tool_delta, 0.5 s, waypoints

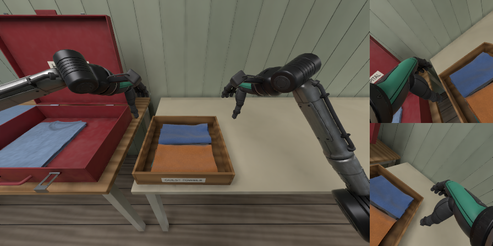R 166 231 400, -10 96 27, -14 -29 95, 88, tips 15 -5 124, 21 98 126, 4 99 126, -13 99 122, -27 97 106. L -163 230 401, 10 96 27, -13 29 -95, 88, tips 15 4 125, 22 -98 125, 4 -98 126, -13 -97 122, -27 -94 107. Base. Head 0 30. Camera 485, 0 62 78, 100 0 0

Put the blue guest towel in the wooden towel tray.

R491471459492500500508t500493499i500508498m500508500r500508500l499507497 L493529458508500500508t500508498i500493499m500492500r500491500l499490495 B500500500
